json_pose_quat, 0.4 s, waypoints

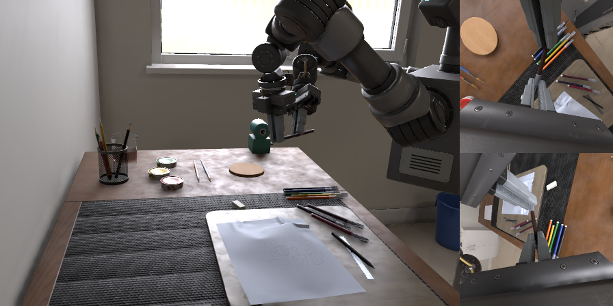R 366 228 170, -28 67 -69, 79 -24 -56, 7. L 384 309 166, -11 -13 -98, -96 27 7, 9. Camera -126 1285 469, 53 -79 -31, -82 -57 4
{"right": {"position": [0.366, 0.228, 0.170], "rotation": [0.391, -0.786, -0.475, -0.057], "gripper": 0.007}, "left": {"position": [0.384, 0.309, 0.166], "rotation": [0.085, 0.603, -0.793, 0.020], "gripper": 0.009}}

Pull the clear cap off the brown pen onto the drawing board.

{"right": {"position": [0.359, 0.204, 0.172], "rotation": [0.392, -0.786, -0.475, -0.057], "gripper": 0.000}, "left": {"position": [0.391, 0.332, 0.165], "rotation": [0.084, 0.604, -0.793, 0.020], "gripper": 0.000}}
